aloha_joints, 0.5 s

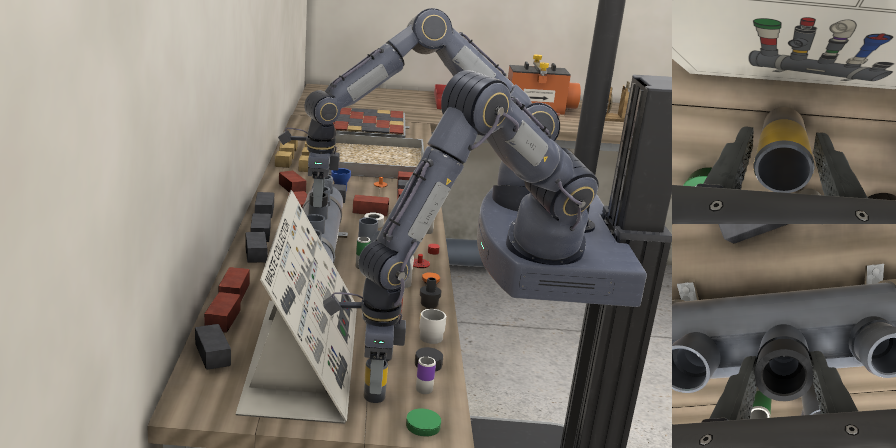R joints -12 53 2 77 -26 58 28, 560 -97 154, 0 -1 -100, 0 -100 1, 43. L joints 28 43 -19 93 -4 33 -38, 398 491 42, 0 0 -100, 0 -100 0, 51. Torso joints 563. Base. Camera 415 1753 859, 5 -92 -38, -100 -7 5
[0.492, 0.749, -0.329, 1.620, -0.072, 0.570, -0.657, 0.46, -0.203, 0.924, 0.035, 1.336, -0.446, 1.008, 0.488, 0.39, 0.563, 0.000, 0.000, 0.000]

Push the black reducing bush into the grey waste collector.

[0.488, 0.752, -0.331, 1.613, -0.073, 0.577, -0.653, 0.46, -0.192, 0.966, 0.028, 1.330, -0.449, 0.972, 0.487, 0.30, 0.562, 0.000, 0.000, 0.000]
